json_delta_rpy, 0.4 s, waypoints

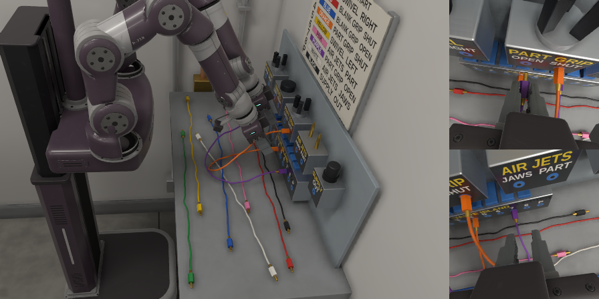R 475 -139 177, 56 -2 -83, -3 -100 0, 23. L 519 -10 179, 57 -1 -82, -3 -100 0, 15. Base. Camera 175 -955 888, 16 74 -65, 99 -13 9

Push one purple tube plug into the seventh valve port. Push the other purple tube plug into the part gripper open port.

{"right": {"position": {"x": -19.4, "y": -51.1, "z": 33.3}, "rotation": {"roll": -0.1, "pitch": 5.9, "yaw": -5.6}}, "left": {"position": {"x": 0.4, "y": 0.1, "z": 0.0}, "rotation": {"roll": -0.1, "pitch": -0.1, "yaw": 0.0}, "grip": 0.00}, "base": {"forward": 0.1, "left": 0.0, "turn_left": 0.0}}
